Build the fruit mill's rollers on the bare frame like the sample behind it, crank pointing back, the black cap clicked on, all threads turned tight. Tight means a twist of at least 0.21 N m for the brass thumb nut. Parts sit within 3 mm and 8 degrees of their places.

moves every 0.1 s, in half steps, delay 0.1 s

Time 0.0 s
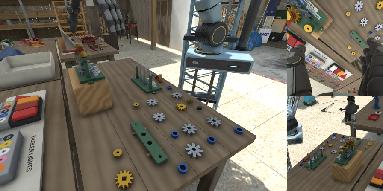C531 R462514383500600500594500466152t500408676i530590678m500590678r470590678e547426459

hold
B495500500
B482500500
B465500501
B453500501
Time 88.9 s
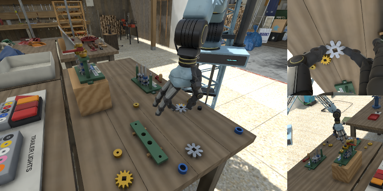C531 R541588375500600499401500486043t500466676i530601673m500531677r470602673e584435441

R456464597i500494503
R455464596r500496501
R455464596r500496502
R457464595
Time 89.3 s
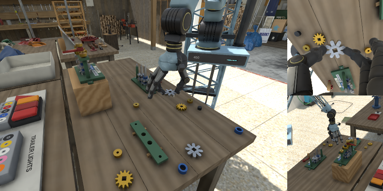C531 R531580395500600499401500487042t500466676i530595676m500531677r470597675e582427455

R457464595
R456462597
R455464596
R455464596
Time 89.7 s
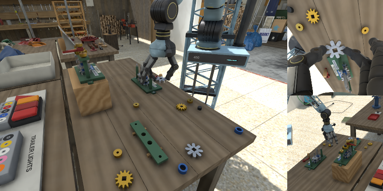C531 R522573415500600500401500487042t500466676i530595677m500531677r470594677e583421468

R455464596
R456464597
R456464597
R457466595
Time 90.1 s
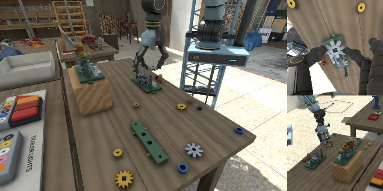C531 R513565435500600500401500487042t500466676i530595677m500531677r470594677e584418480

R456474592
R460486585
R474510558
R487530529
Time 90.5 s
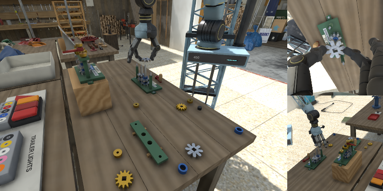C531 R504561454500600500401500487042t500466676i530595677m500531677r470594677e585416488

R497528507
hold
hold
hold
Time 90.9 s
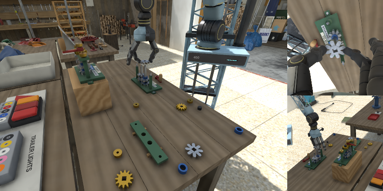C531 R503565456500600500401500487042t500466676i530595677m500531677r470594677e582417487

hold
R500500500
R500506500
R502520501
R502530501
